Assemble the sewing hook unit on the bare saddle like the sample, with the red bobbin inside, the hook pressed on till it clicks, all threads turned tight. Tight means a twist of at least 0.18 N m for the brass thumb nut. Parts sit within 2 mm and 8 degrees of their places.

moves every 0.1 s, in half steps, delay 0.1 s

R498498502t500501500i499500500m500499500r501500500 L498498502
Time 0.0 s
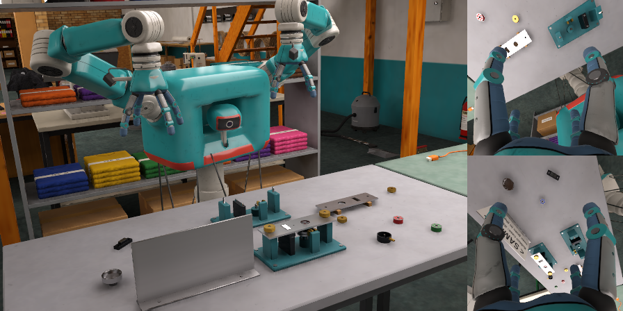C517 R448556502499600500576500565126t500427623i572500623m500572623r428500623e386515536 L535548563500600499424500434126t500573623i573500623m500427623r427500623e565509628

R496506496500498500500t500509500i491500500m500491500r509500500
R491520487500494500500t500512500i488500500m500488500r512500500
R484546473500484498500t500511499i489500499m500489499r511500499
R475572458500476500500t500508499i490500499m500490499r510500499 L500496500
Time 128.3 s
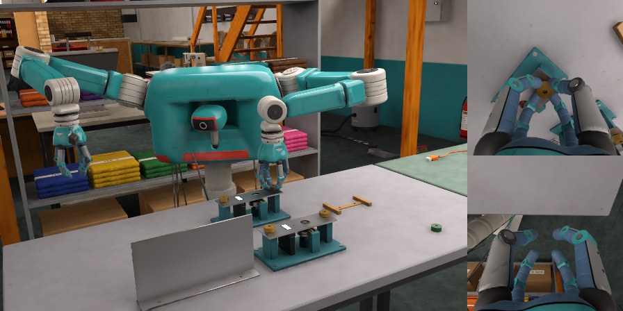C517 R386592541500600500405500532034t500476623i524500623m500524623r476500623e344524598 L519611551500600500593500538019t500515623i516500622m500482624r483500623e589549570

Li487502494m499515493r514502493
L502498500500498500500t500494497i494501497m500508497r507501497
L502498500500494500500t500500499i500500499m500501500r501500500
L502498502498482500500t500502500i501500500m500499500r499500500
L500498502498466498500t500503500i502500500m500498500r497500500
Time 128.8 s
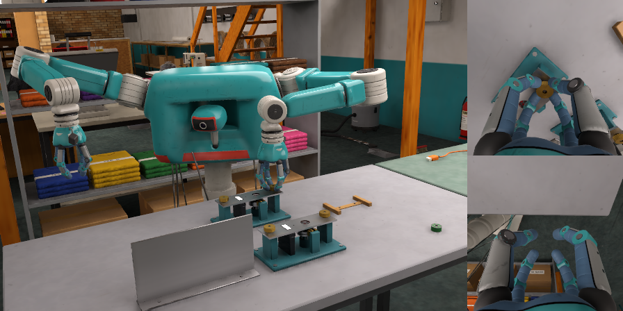C517 R386592541500600500405500532034t500476623i524500623m500524623r476500623e344524598 L519611551500600500592500540021t500516623i517500623m500481624r482500623e589549570

L500498502500440498500t500504500i503500500m500497499r496500500
L500498500500410500500i503500500m500497499
L500498500500392500500r499500500
L500496502500386500500t500502500m500499500e500492502
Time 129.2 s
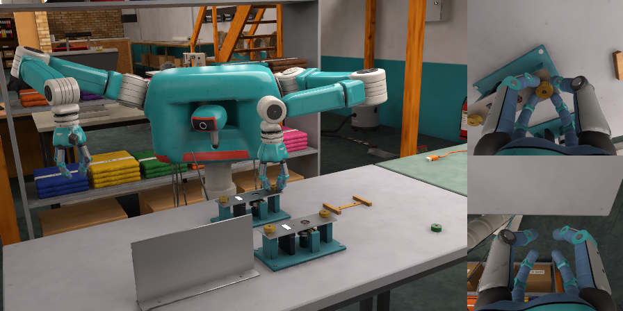C517 R386592541500600500405500532034t500476623i524500623m500524623r476500623e344524598 L520611551500600500566500575028t500520623i520500623m500478624r478500623e589549570

L500496502500384500500i501500500
L500496502500384500500m500501500
L500498502500384500500
L500498502500386498500
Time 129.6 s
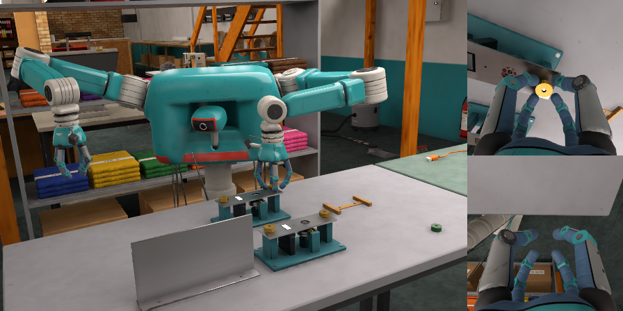C517 R386592541500600500405500532034t500476623i524500623m500524623r476500623e344525599 L520611551500600500486500599031t500522623i521500623m500477624r478500623e589548570

L500498502500386498500
L500496502500384500500
L500496502500386500500e498496500
L500498502500386498500
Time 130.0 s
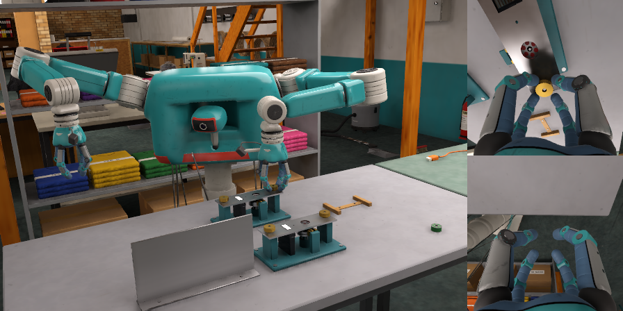C517 R386592541500600500405500532034t500476623i524500623m500524623r476500623e344524598 L520611551500600501410500544030t500522623i521500623m500478623r478500623e589548570

L500498500498386498500
L500498502498386500500e498498500
L500496502500386500500
L500498502500384500500
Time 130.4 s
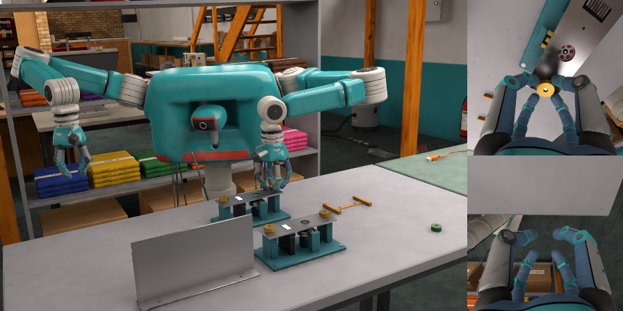C517 R386592541500600500405500532034t500476623i524500623m500524623r476500623e344524598 L520611551500600500404500471030t500522623i521500623m500478623r478500623e589548570

L500498502500386498500e500496500
L500498500500386498500
L500496500500384498500
L500498502500384500500
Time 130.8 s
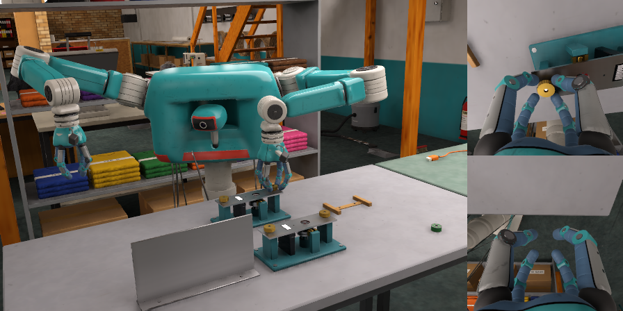C517 R386592541500600500405500532034t500476623i524500623m500524623r476500623e344524598 L520611551500600500459500409030t500522623i521500623m500478623r478500623e589547570

L500498502498386500500e498496500
L502498502500386498500
L500496502500386498500
L500498502500386500500
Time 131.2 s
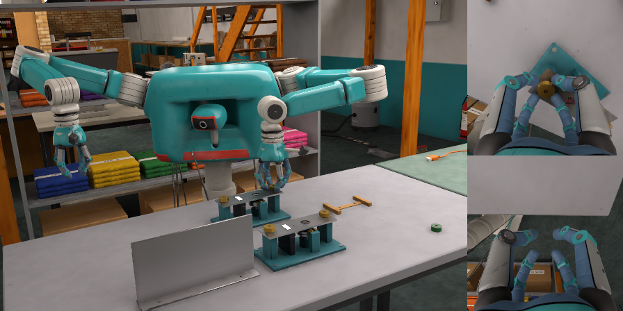C517 R386592541500600500405500532034t500476623i524500623m500524623r476500623e344524598 L520611551500600500543500410030t500522623i521500623m500478623r478500623e589546570

L500498502500386500500e498496500
L500498502500386498500
L500496502500414498500
L500496502500460500500
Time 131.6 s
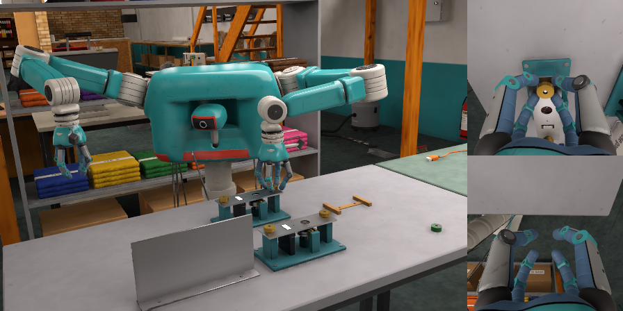C517 R386592541500600500405500532034t500476623i524500623m500524623r476500623e344524598 L520611551500600500596500473030t500522623i521500623m500478623r478500623e588546570

hold
hold
L500498502500518500500t500494500i496500501m500506500r505500500
L500498500500538500500i491500501
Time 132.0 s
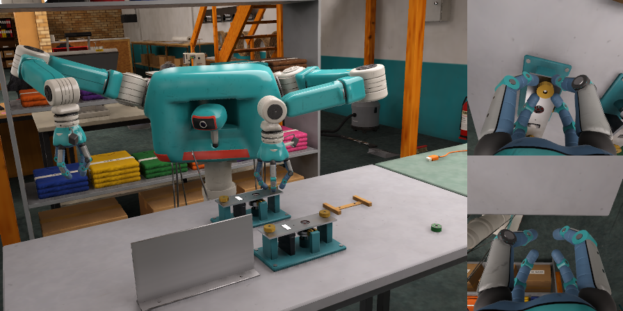C517 R386592541500600500405500532034t500476623i524500623m500524623r476500623e344524598 L520611551500600500600500491030t500522623i521500623m500478623r478500623e588546570

L500498500500570500500t500494500i495500500m500506500r505500500
L500498502500600502500i493500499m500501499r500500499
L500498502500614502500t500494497i492500496m500510496r509500496
L500498502500616500500t500489493i484500491m500518490r517500491
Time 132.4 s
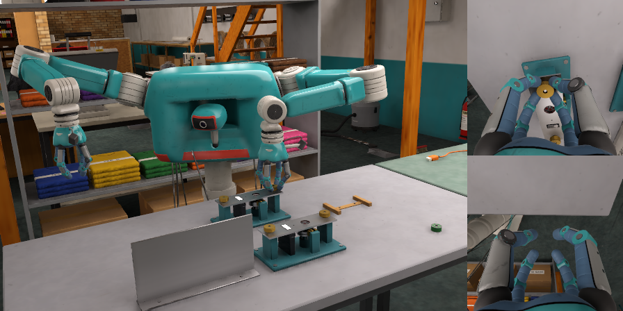C517 R386592541500600500405500532034t500476623i524500623m500524623r476500623e344524598 L520611551500600500583500444022t500517624i517500624m500481624r481500624e589547570

L498498502498616500500t500484491i479500487m500524487r524500487e500494500
L498498504500616502500m500522487
L498496504500616502500i481500489
L498496504500616502500t500486492r522500488
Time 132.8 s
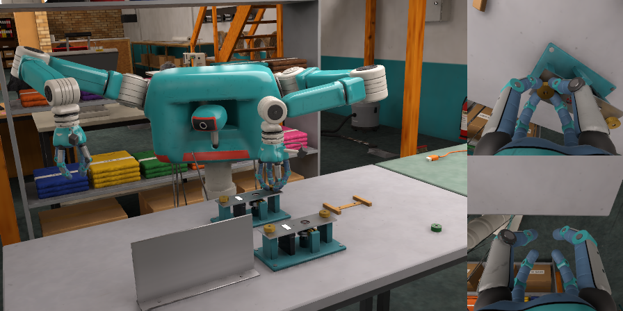C517 R386592541500600500405500532034t500476623i524500623m500524623r476500623e344524598 L520611551500600500511500401019t500515623i515500623m500483623r481500623e589547570

L500496506500618500500m499522488
L500496506500618500500
L500496506500616500500e500494500
L501496508500616500500m499521488r523500487
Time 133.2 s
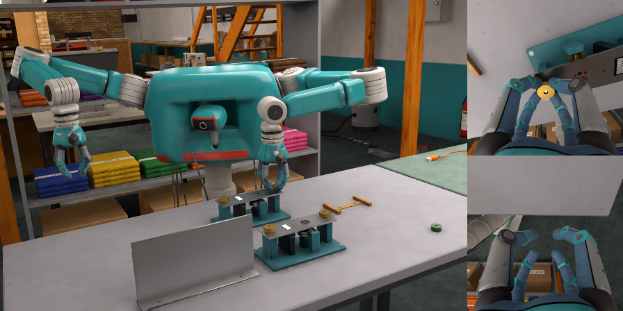C517 R386592541500600500405500532034t500476623i524500623m500524623r476500623e344524598 L519611550500600500431500428019t500516623i515500623m500483623r481500623e589548570

L501496508500616500500m499521488
L501496508502616500500m499521488
L504496506502616500500m498521489r523500488
L504496506500616500500m498521489
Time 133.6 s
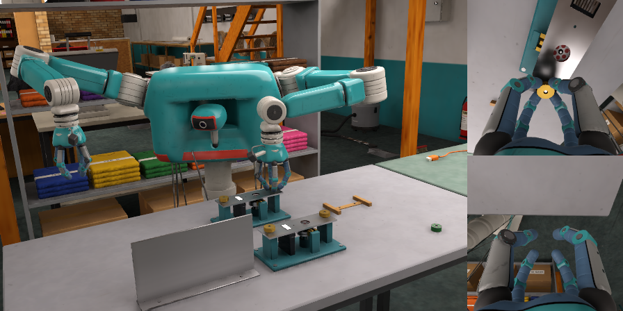C517 R386593541500600500405500532034t500476623i524500623m500524623r476500623e344524598 L519611550500600500401500516019t500516623i515500623m500483623r482500623e588548570

L504496506500616500500m498521489
L506496506500616500500m498521488e500496502
L506498504500616500500m498521488r522500488
L506498504500616500500m498522488
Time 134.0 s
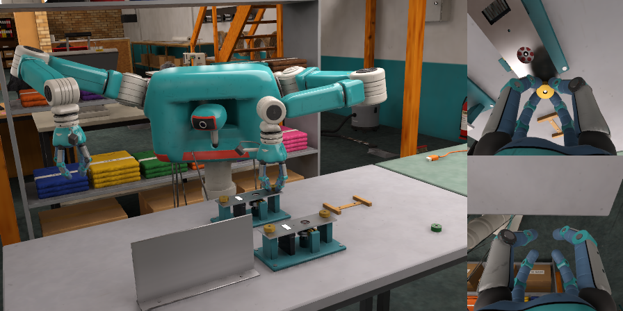C517 R386592541500600500405500532034t500476623i524500623m500524623r476500623e344524598 L519611551500600500440500580019t500516623i515500623m500483623r482500623e588548570

L506496502500616500500m498522488
L506496502500618500500m498522488
L504498502500616500500m498522488
L504498500500616500500m498522488e502496500
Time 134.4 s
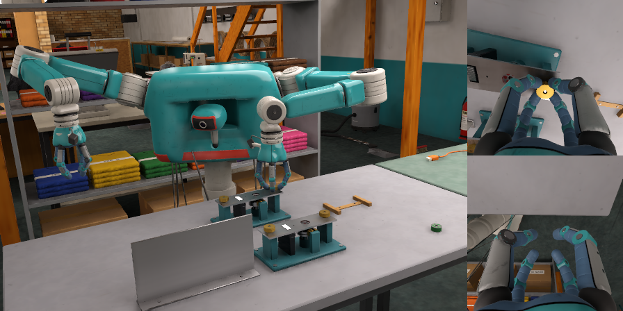C517 R386592541500600500405500532034t500476623i524500623m500524623r476500623e344524598 L519611551500600500523500597019t500515623i515500623m500483623r482500623e589549570

L504496500500616500500m498522488
L502496500500608500500m498522488
L502496500500568500500m497522488
Lm497522488
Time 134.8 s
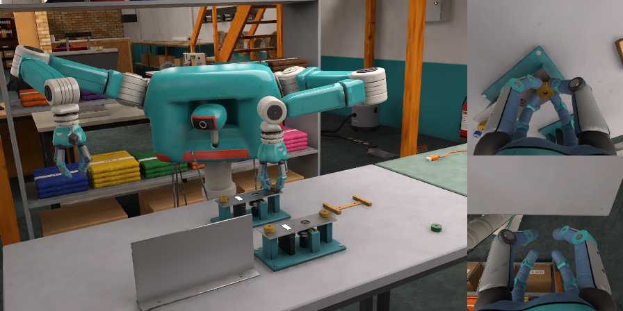C517 R386592541500600500405500532034t500476623i524500623m500524623r476500623e344524598 L519612551500600500588500548019t500515622i515500623m500482623r482500623e589548570

Lm497522487
Lm497522487
Lt500490495i485500492m498517491r517500491
L500496500500498500500t500496499i495500498m499506498r506500498
L500496500500492500500t500501500i501500500m500499500r499500500
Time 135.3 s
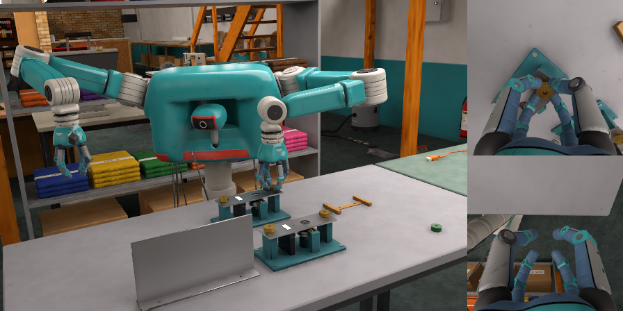C517 R386592541500600500405500532034t500476623i524500623m500524623r476500623e344524598 L519611551500600500592500538020t500515622i515500623m500482623r482500623e589549570

L502498500498476498500t500502500i502500500m500498500r498500500
L502498500498456498500t500503500i503500500m500497500r497500500
L500498500500428500500t500503500r497500500
L500498502500402500500i502500500m500498500r498500500e500496498
